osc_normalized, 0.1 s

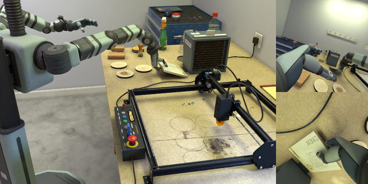R 702 -359 51, 67 -56 -48, -38 30 -88, 5, tips 14 35 101, 18 53 105, 4 53 105, -10 53 103. L 573 92 240, -8 -98 -19, -93 14 -33, 81, tips 13 10 103, 18 -89 104, 3 -89 105, -11 -90 102. Camera -631 -1115 696, 72 51 -47, 58 -81 0

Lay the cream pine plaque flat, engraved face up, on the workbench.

[0.000, 0.000, 0.000, 0.000, 0.000, 0.000, 0.90, 0.000, -0.026, 0.013, 0.000, 0.026, 0.007, 0.000, 0.013, 0.006, 0.000, 0.013, 0.001, 0.000, 0.000, 0.000, 0.000, 0.000, 0.000, -1.00, 0.000, 0.000, 0.000, 0.000, 0.000, 0.000, 0.000, 0.000, 0.000, 0.000, 0.000, 0.000]
